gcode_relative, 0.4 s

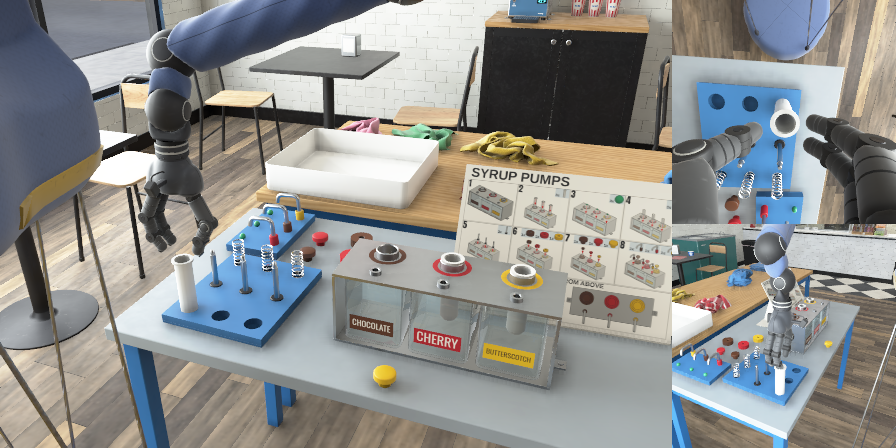R 469 -88 173, -1 4 -100, 14 99 4, 50, tips 0 -37 176, 15 35 178, -15 35 178. Base. Camera -485 -648 727, 87 23 -44, 24 -97 -2

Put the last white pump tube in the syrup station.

G91 G1 X0.1 Y1.4 Z-6.8 A0.0 B0.0 C0.0 S50.8
M100 (base) 0.0 0.1 0.0
